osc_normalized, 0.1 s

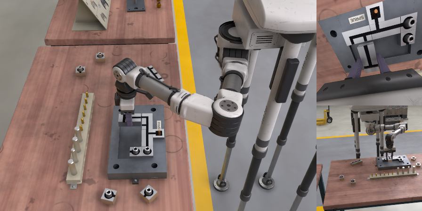R 631 120 943, 0 0 -100, 5 100 0, 41. Base. Camera 582 1038 1895, -4 -71 -70, -100 7 -1

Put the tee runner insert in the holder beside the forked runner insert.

[-0.001, 0.001, -0.005, 0.000, 0.000, 0.000, 0.45, 0.000, 0.000, 0.000]
